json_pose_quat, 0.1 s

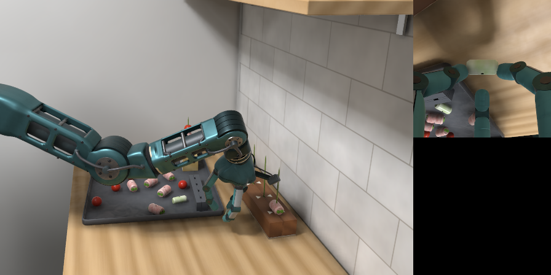R 621 -78 55, -20 15 -97, -82 -56 8, 34, tips 0 -28 152, 25 14 153, -17 10 150. Base. Camera 355 -980 587, 22 91 -35, 97 -24 1
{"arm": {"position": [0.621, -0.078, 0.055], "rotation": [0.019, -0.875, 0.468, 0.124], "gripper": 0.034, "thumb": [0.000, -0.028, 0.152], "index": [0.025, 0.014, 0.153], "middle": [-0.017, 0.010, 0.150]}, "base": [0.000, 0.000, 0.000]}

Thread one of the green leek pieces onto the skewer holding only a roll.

{"arm": {"position": [0.626, -0.079, 0.052], "rotation": [0.021, -0.833, 0.525, 0.175], "gripper": 0.019, "thumb": [0.000, -0.021, 0.150], "index": [0.016, 0.009, 0.150], "middle": [-0.017, 0.009, 0.150]}}
